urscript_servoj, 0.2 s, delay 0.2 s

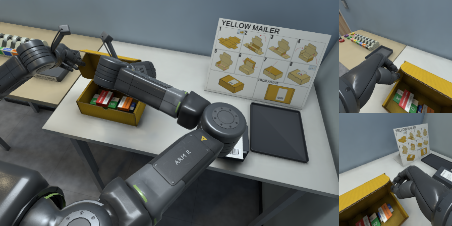R joints 88 34 -83 113 36 -97 138, 559 -111 185, 48 34 -81, 60 -80 2, 0, tips 18 43 122, 20 58 126, 4 54 124, -12 51 121, -27 55 109. L joints 60 25 -48 113 14 -105 109, 563 113 186, 47 -36 -80, -64 -77 -2, 0, tips 16 -42 124, 18 -57 126, 4 -52 124, -12 -50 120, -27 -51 109. Torso joints 254. Base. Camera -1 -347 712, 62 14 -77, 25 -97 3
servoj([1.5367, 0.6007, -1.4410, 1.9758, 0.6237, -1.6853, 2.4016]) # right
rq_move(255) # right
set_thumb([0.018, 0.043, 0.122]) # right
set_index([0.020, 0.058, 0.126]) # right
set_middle([0.004, 0.054, 0.124]) # right
set_ring([-0.012, 0.051, 0.121]) # right
set_little([-0.027, 0.055, 0.109]) # right
servoj([1.0425, 0.4289, -0.8296, 1.9793, 0.2445, -1.8404, 1.8962]) # left
rq_move(255) # left
set_thumb([0.016, -0.042, 0.124]) # left
set_index([0.018, -0.057, 0.126]) # left
set_middle([0.004, -0.052, 0.124]) # left
set_ring([-0.012, -0.050, 0.120]) # left
set_little([-0.027, -0.051, 0.109]) # left
set_torso([0.254])
set_base([0.000, 0.000, 0.0000])

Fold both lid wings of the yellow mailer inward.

servoj([1.4394, 0.5312, -1.5829, 2.1010, 0.2846, -1.8350, 2.6653]) # right
set_thumb([0.017, 0.057, 0.116]) # right
set_index([0.020, 0.044, 0.120]) # right
set_middle([0.004, 0.052, 0.123]) # right
servoj([0.9156, 0.4414, -1.0050, 2.1160, -0.0892, -1.8103, 2.1187]) # left
set_thumb([0.016, -0.063, 0.115]) # left
set_index([0.019, -0.039, 0.119]) # left
set_middle([0.004, -0.051, 0.123]) # left
set_ring([-0.012, -0.049, 0.120]) # left
set_little([-0.027, -0.050, 0.109]) # left
set_base([0.000, 0.000, 0.0004])
